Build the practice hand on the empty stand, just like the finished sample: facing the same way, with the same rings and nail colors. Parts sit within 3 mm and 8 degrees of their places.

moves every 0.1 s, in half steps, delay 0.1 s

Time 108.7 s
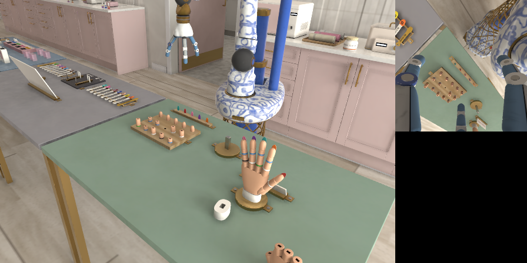C529 R486591588499600500593501464142t500418647i571541647m429541647e561517618

hold
R500496500
R500484500e500484500
R500470500e500468500
R500458500e500460500
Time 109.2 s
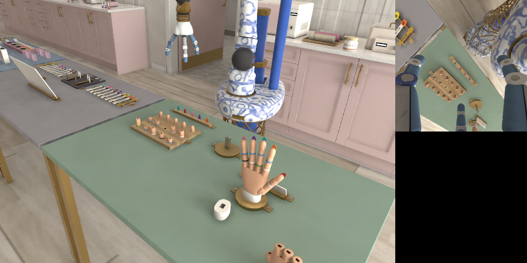C529 R486588588499600500593501464142t500418647i571541647m429541647e561514618

R500448500e501460502
R500452500e500460500
R500460500e500460500
R500460500e500460500
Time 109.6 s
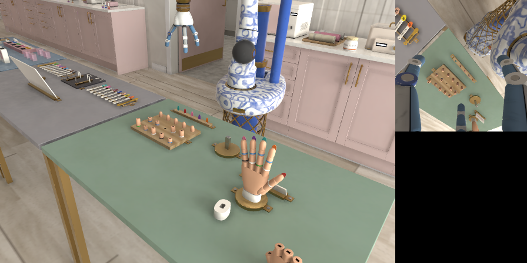C529 R486577589499600500593501464142t500418647i571541647m429541647e561505618

R500460500e500460500
R500462500e500460500
R500462500e500460500
R500460500e500460500
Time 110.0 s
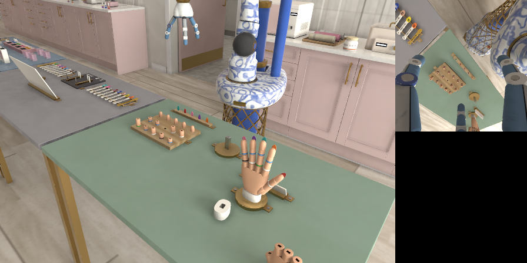C529 R486567589499600500593501464142t500418647i571541647m429541647e561496618

R500460500e500460500
R499466498e499460498
R500476500e498462497
R500490500
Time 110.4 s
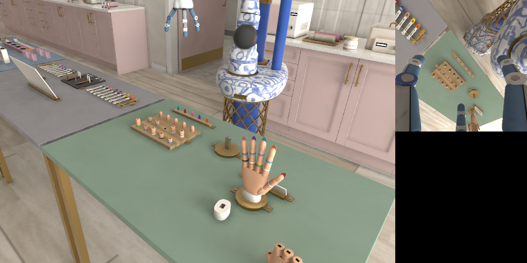C529 R486561588499600500593501464142t500418647i571541647m429541647e561487618

hold
hold
hold
hold
hold
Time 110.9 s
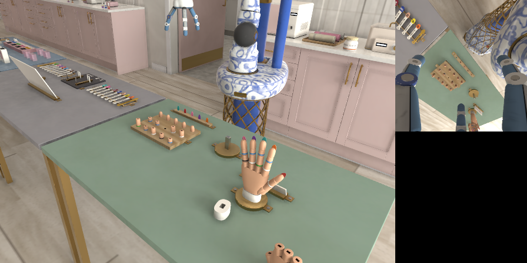C529 R486561588499600500593501464142t500418647i571541647m429541647e561487618

B503504500
B508510500
B513517500
B518523500
